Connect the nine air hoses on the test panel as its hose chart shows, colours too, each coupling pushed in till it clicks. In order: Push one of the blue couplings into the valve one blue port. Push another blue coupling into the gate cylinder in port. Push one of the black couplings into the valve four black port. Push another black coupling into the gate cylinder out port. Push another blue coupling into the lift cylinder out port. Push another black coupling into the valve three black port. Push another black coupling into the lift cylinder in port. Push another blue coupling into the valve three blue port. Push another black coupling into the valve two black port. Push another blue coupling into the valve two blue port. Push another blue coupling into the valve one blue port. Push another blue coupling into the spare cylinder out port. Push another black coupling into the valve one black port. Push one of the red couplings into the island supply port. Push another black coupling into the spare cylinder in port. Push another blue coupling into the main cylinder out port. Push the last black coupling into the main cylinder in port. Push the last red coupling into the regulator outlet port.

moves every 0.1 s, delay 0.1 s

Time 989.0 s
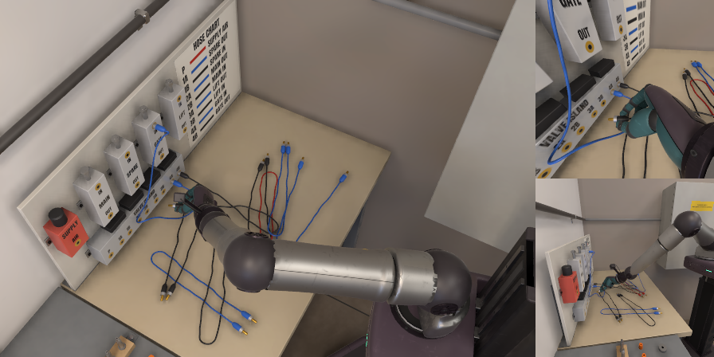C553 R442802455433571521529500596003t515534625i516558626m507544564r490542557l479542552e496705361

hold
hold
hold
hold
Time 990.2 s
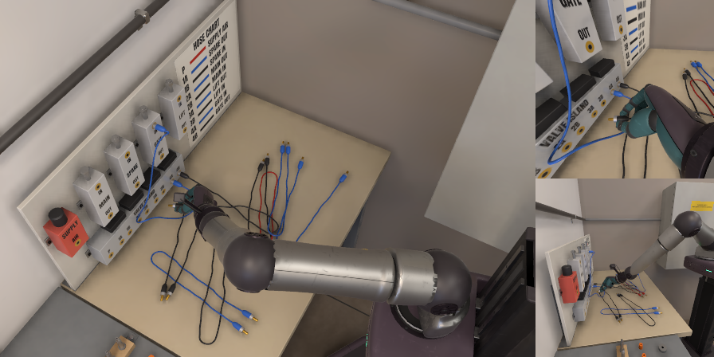C553 R442802455433571521529500596003t515534625i516558626m507544564r490542557l479542552e496705361

hold
hold
hold
hold
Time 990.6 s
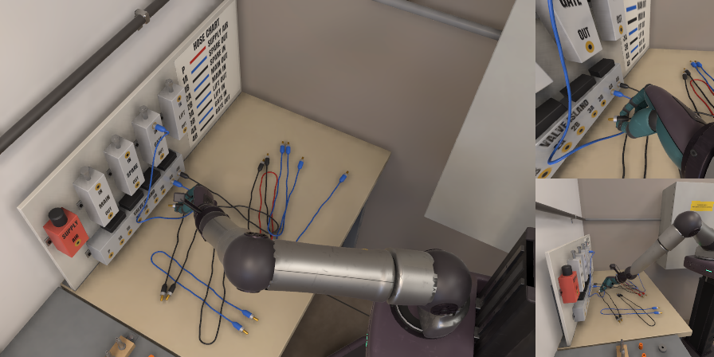C553 R442802455433571521529500596003t515534625i516558626m507544564r490542557l479542552e496705361

hold
hold
hold
hold
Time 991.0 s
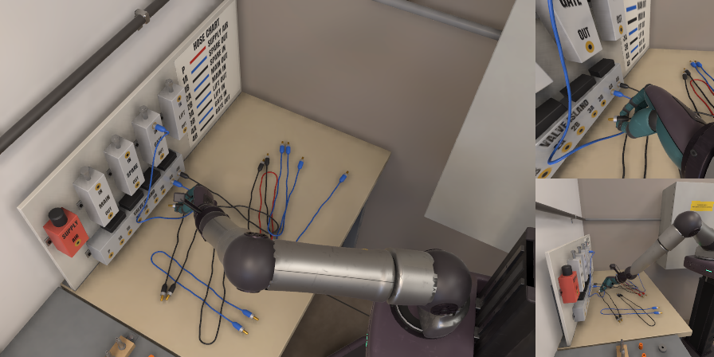C553 R442802455433571521529500596003t515534625i516558626m507544564r490542557l479542552e496705361

hold
hold
hold
hold
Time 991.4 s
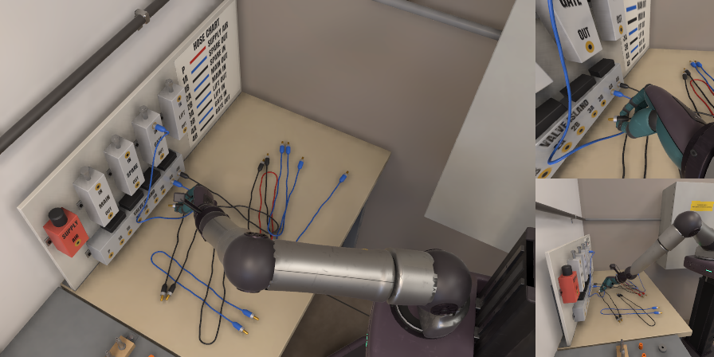C553 R442802455433571521529500596003t515534625i516558626m507544564r490542557l479542552e496705361

hold
hold
hold
R506501499500498498500
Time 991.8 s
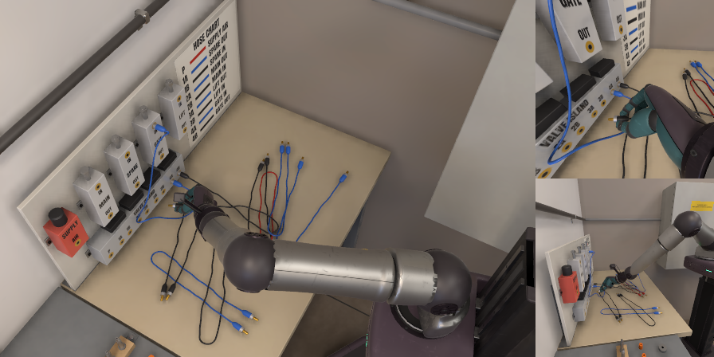C553 R442802455433571521529500596003t515534625i516558626m507544564r490542557l479542552e496705361

R512505496499496496500
R518510494498493492500t500509497i501491497m500500502r500500501l500499501
R522515491497491489500
R522519491497489487500r500500501
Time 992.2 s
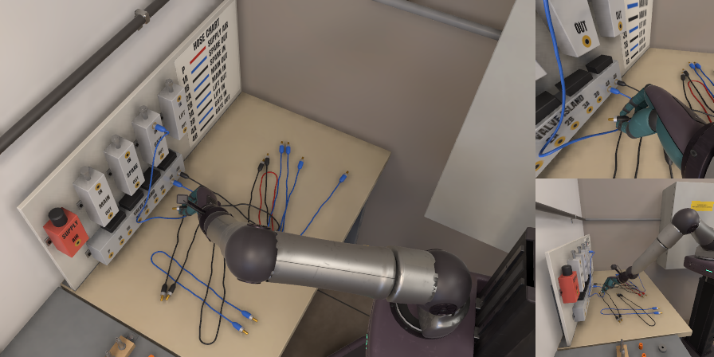C553 R445805453435574517525499597003t515533625i516557626m507544565r490542558l478541553e496702363

R520522491497489487500
R516523493497492491500
R512522495
R508517497499498498500
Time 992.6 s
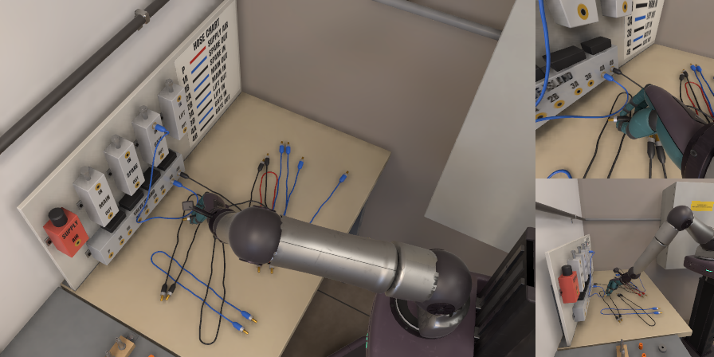C553 R451811450444582509515500599003t514533625i516557626m507544566r490542558l478541553e498699370

R505511498
hold
R502503500
Rt500510498i502490497
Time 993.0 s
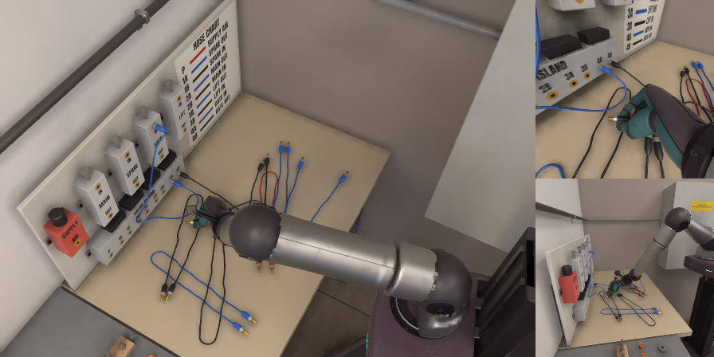C553 R452815450444583508514500599003t515534625i516558626m507544566r490542558l478541553e498701373

Rt500511497i502489496m500500499r500500499
Rt500513497i502487496m500500498l500501499
Rt500514496i502486495r500501498
Rt500515495m500501498l500501498
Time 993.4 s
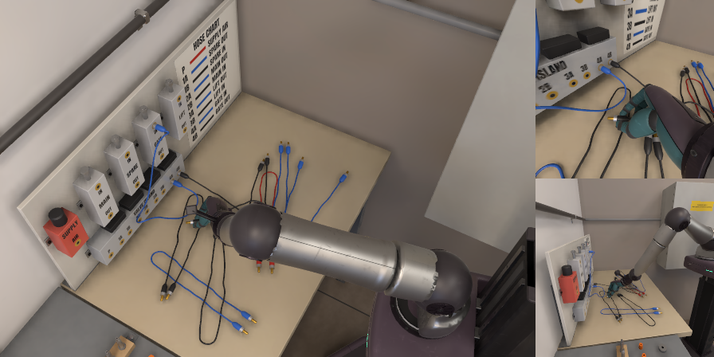C553 R453815450444583508514500599002t515534625i516557626m507544565r490542558l478541552e498701373

Rt500513496i502487496
Rt500511497i502490497
Rt499509497i501491497l501500500
Rt499508498i501492498m500499502r500499501l501499502
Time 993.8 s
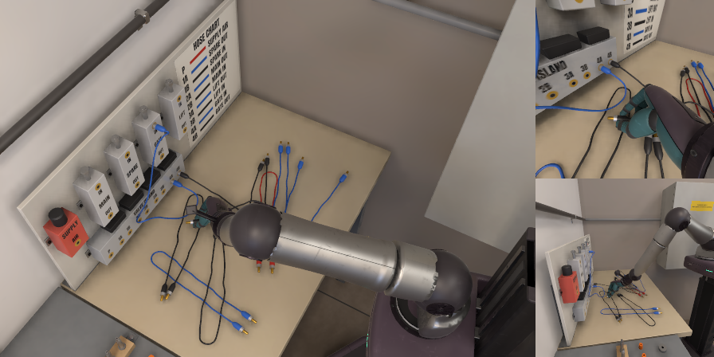C553 R453815450444583508514500599003t516534625i516558626m507545563r490543556l478542551e498700373

Rt499507498i501493498m500499503r500499502
Rt499506498i501494498m500499504r500499503l501499503
Rt499506499m500499503r500499503l501499503
Rt499505499m500499503r500499503
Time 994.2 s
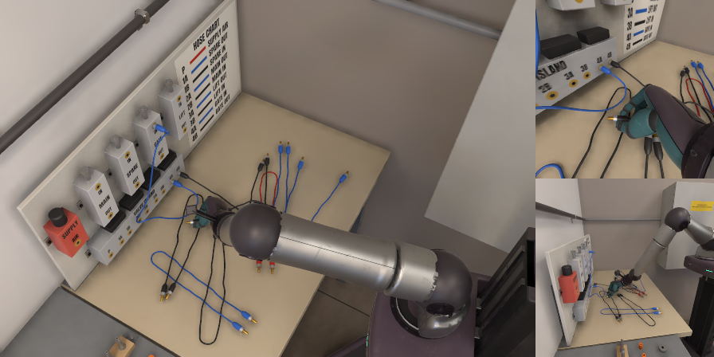C553 R453815450444583508514500599003t515533625i516558626m507544567r490542559l479540554e498700373

Ri501495499m500500503r500499503l500499502
Rl500500502
hold
Rm499500501r500500501
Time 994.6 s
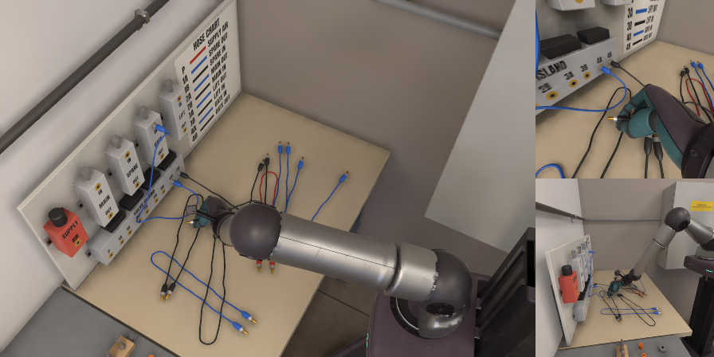C553 R453815450444583508514500599003t515533625i516558627m507544570r490541562l479540556e498700373

hold
Rt499504499m500500501r500500501
Rl500500501
Rm500500501
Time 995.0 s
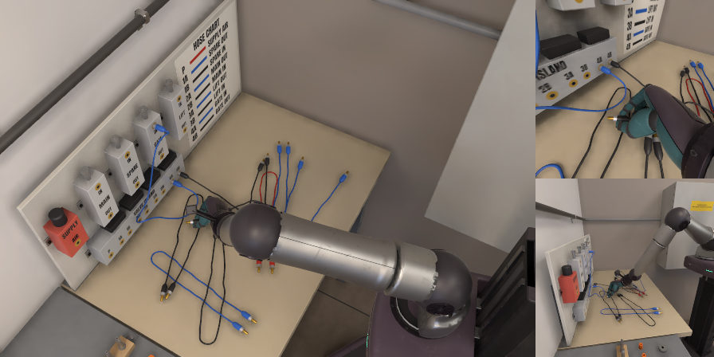C553 R453815450444583508514500599003t515533625i516558627m506544571r490541563l479540557e498700373

hold
hold
hold
hold
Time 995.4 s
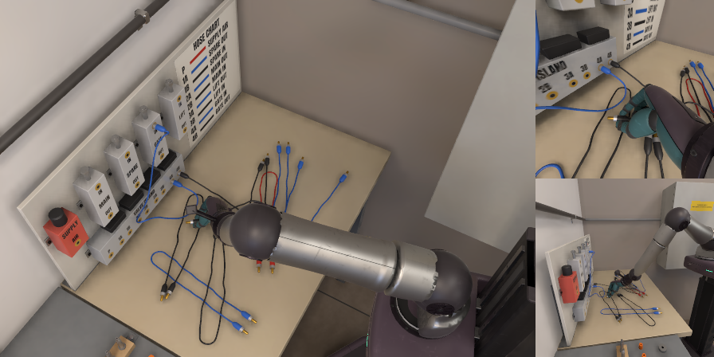C553 R453815450444583508514500599003t515533625i516558627m506544572r490541564l478540558e498700373

hold
hold
hold
hold
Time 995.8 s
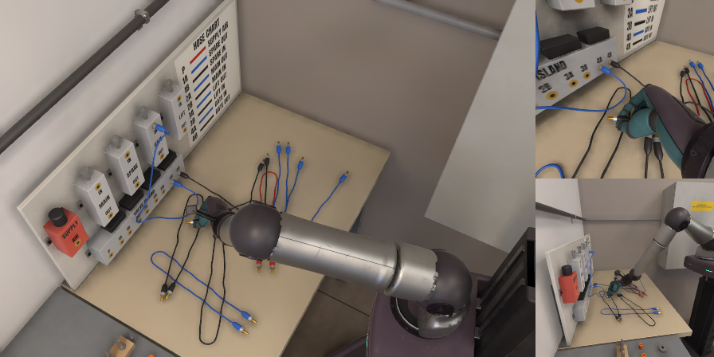C553 R453815450444583508514500599003t515533625i516558627m506544572r490541564l478540558e498700373

hold
hold
hold
hold
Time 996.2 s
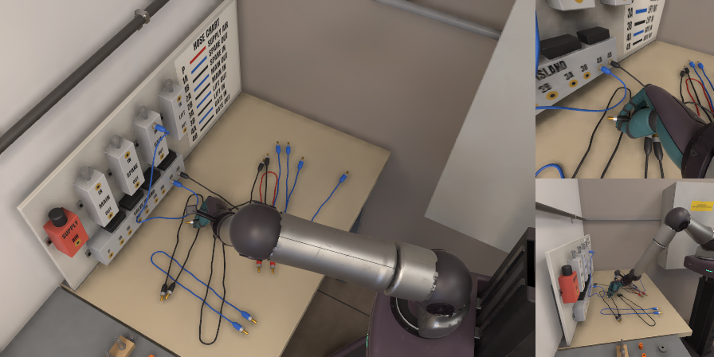C553 R453815450444583508514500599003t515533625i516558627m506544572r490541564l478540558e498700373

hold
hold
hold
hold
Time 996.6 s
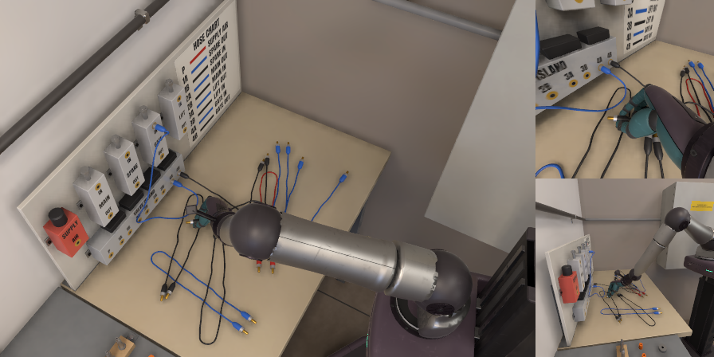C553 R453815450444583508514500599003t515533625i516558627m506544572r490541564l478540558e498700373

hold
hold
hold
hold
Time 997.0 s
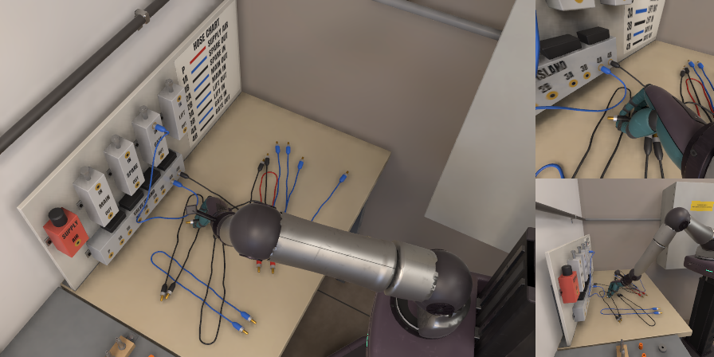C553 R453815450444583508514500599003t515533625i516558627m506544572r490541564l478540558e498700373

hold
hold
hold
hold
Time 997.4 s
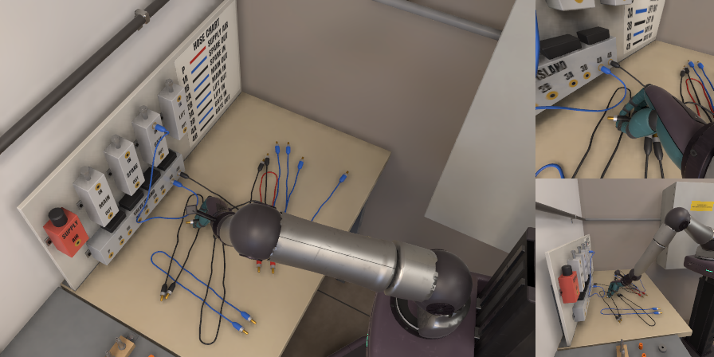C553 R453815450444583508514500599003t515533625i516558627m506544572r490541564l478540558e498700373

hold
hold
hold
hold
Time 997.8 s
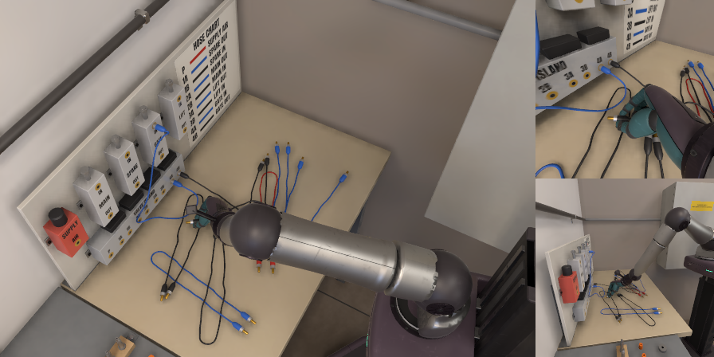C553 R453815450444583508514500599003t515533625i516558627m506544572r490541564l478540558e498700373

hold
hold
hold
hold
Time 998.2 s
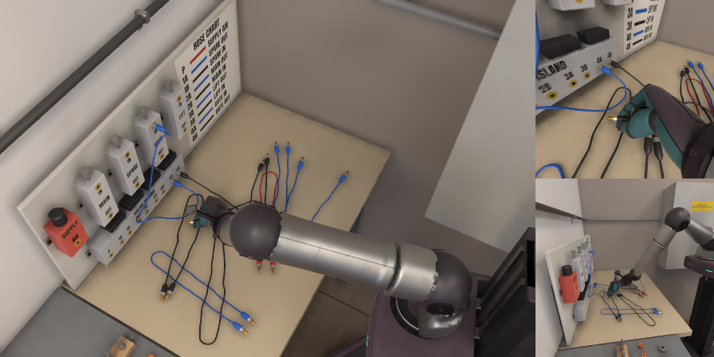C553 R453815450444583508514500599003t515533625i516558627m506544572r490541564l478540558e498700373

hold
hold
hold
hold
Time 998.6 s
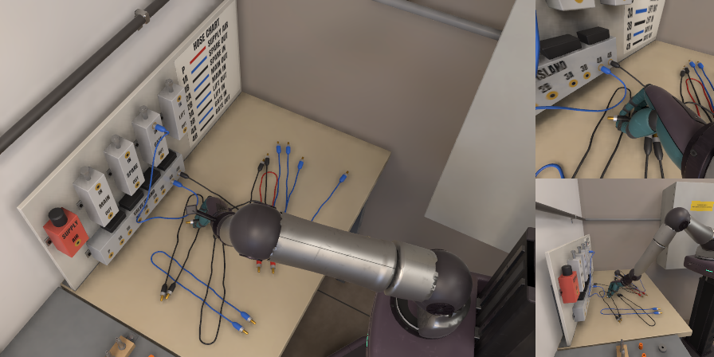C553 R453815450444583508514500599003t515533625i516558627m506544572r490541564l478540558e498700373

hold
hold
hold
hold
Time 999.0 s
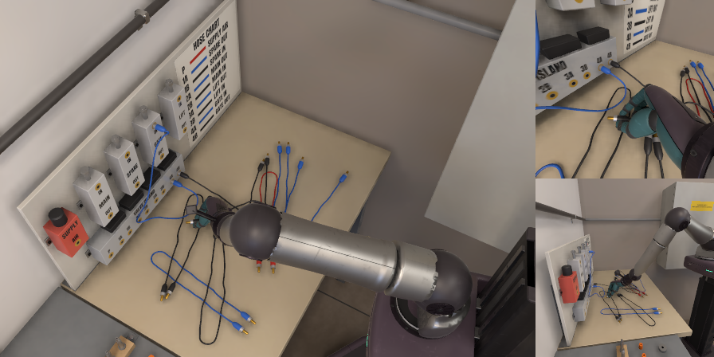C553 R453815450444583508514500599003t515533625i516558627m506544572r490541564l478540558e498700373

hold
hold
hold
hold
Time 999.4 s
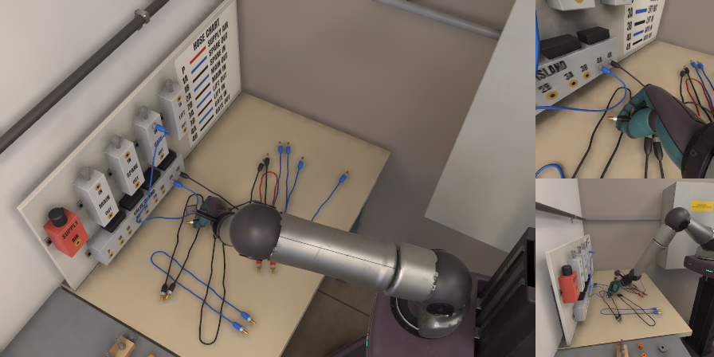C553 R453815450444583508514500599003t515533625i516558627m506544572r490541564l478540558e498700373

hold
hold
hold
hold
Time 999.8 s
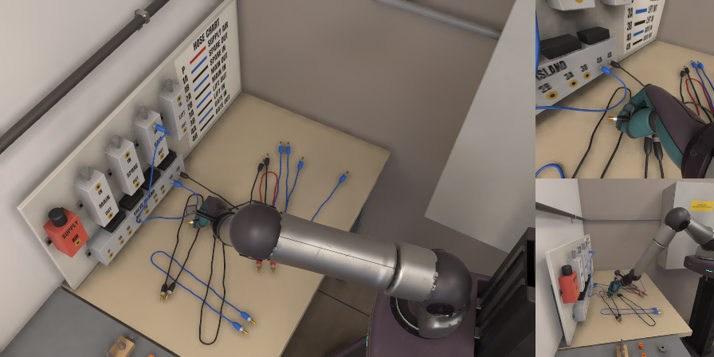C553 R453815450444583508514500599003t515533625i516558627m506544572r490541564l478540558e498700373

hold
hold
hold
hold
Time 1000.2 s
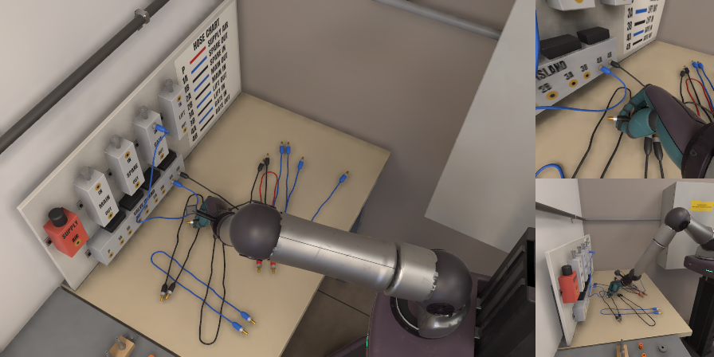C553 R453815450444583508514500599003t515533625i516558627m506544572r490541564l478540558e498700373

hold
hold
hold
hold
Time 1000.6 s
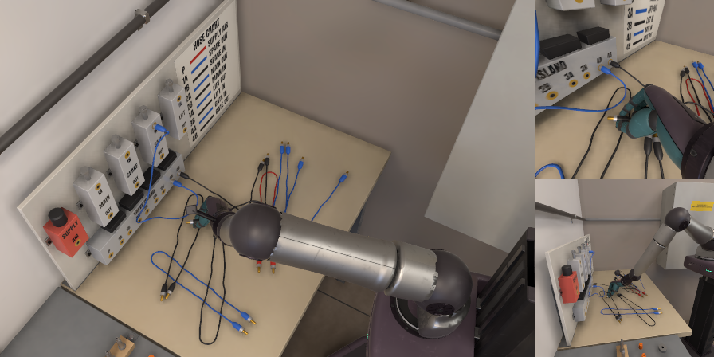C553 R453815450444583508514500599003t515533625i516558627m506544572r490541564l478540558e498700373

hold
hold
hold
hold
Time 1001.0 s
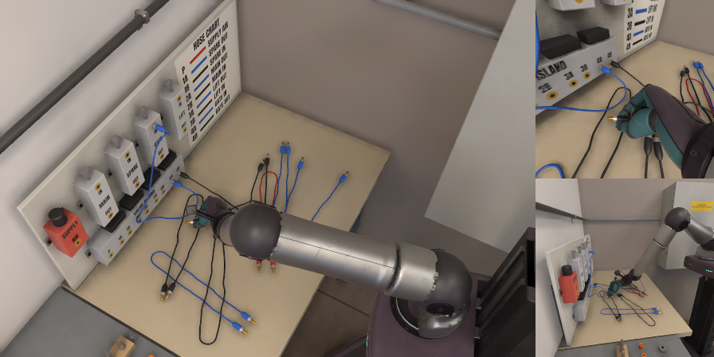C553 R453815450444583508514500599003t515533625i516558627m506544572r490541564l478540558e498700373

hold
hold
hold
hold
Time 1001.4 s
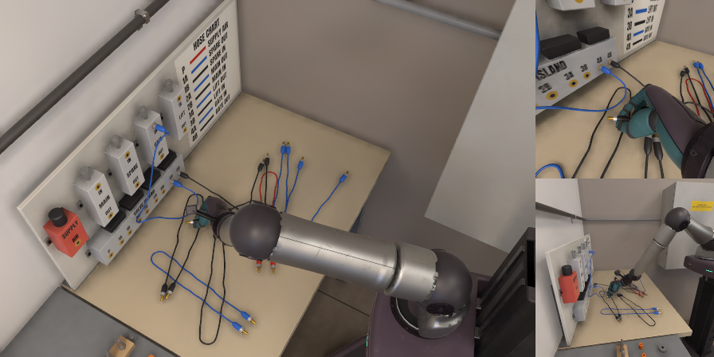C553 R453815450444583508514500599003t515533625i516558627m506544572r490541564l478540558e498700373

hold
hold
hold
hold
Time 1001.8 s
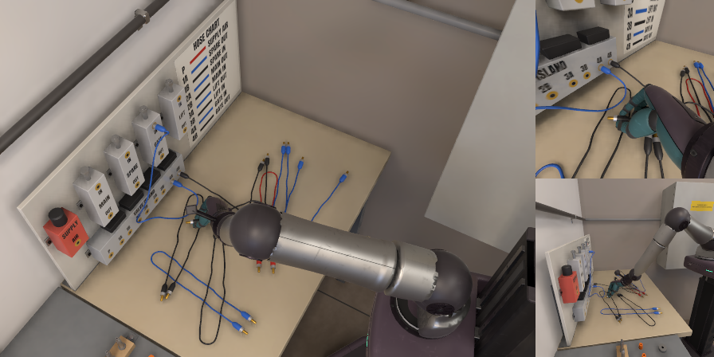C553 R453815450444583508514500599003t515533625i516558627m506544572r490541564l478540558e498700373

hold
hold
hold
hold
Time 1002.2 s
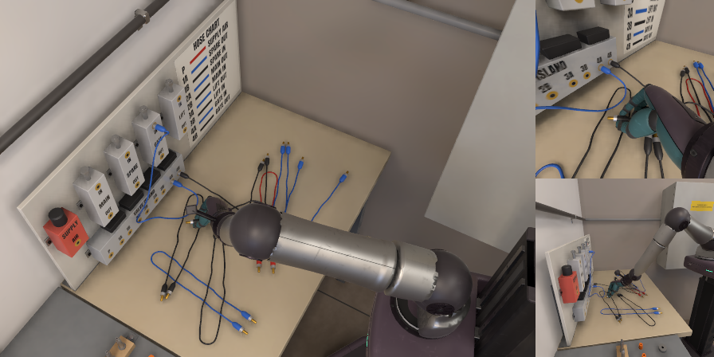C553 R453815450444583508514500599003t515533625i516558627m506544572r490541564l478540558e498700373

hold
hold
hold
hold
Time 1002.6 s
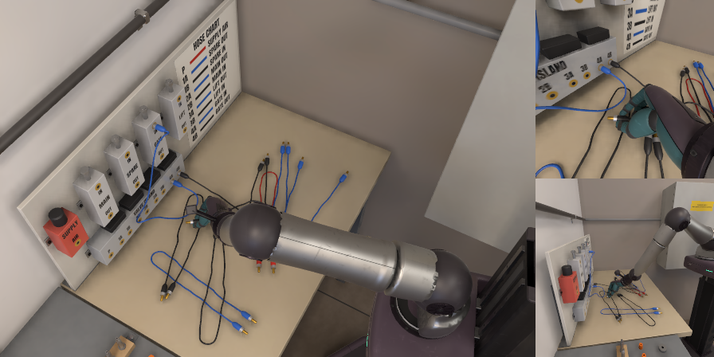C553 R453815450444583508514500599003t515533625i516558627m506544572r490541564l478540558e498700373

hold
hold
hold
hold
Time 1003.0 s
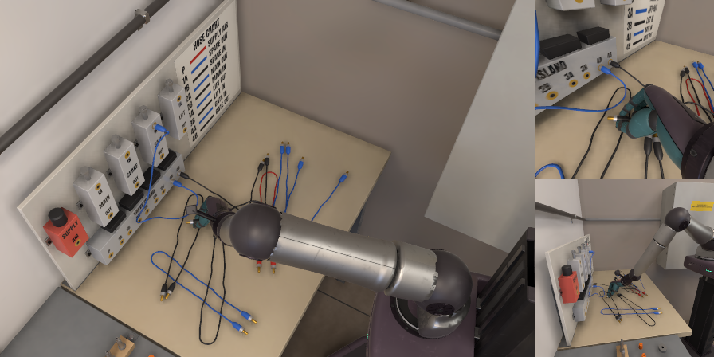C553 R453815450444583508514500599003t515533625i516558627m506544572r490541564l478540558e498700373

hold
hold
hold
hold
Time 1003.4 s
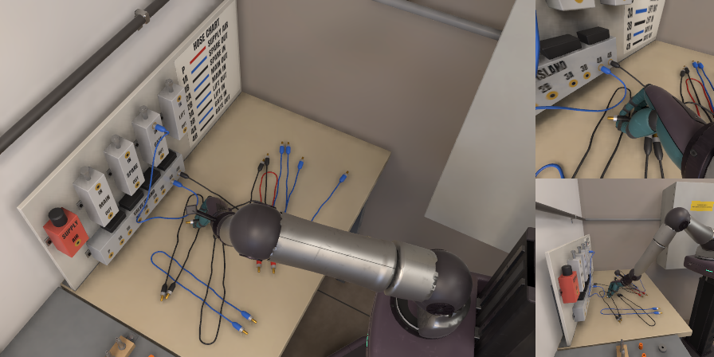C553 R453815450444583508514500599003t515533625i516558627m506544572r490541564l478540558e498700373

hold
hold
hold
hold
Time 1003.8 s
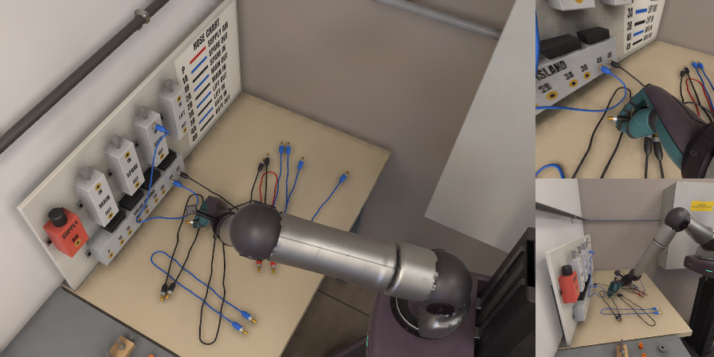C553 R453815450444583508514500599003t515533625i516558627m506544572r490541564l478540558e498700373

hold
hold
hold
R501499500
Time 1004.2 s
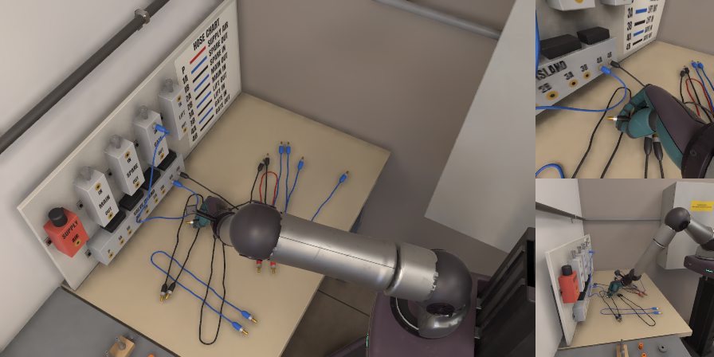C553 R453815450444583508514500599003t515533625i516558627m506544572r490541564l478540558e498700373

hold
hold
hold
hold
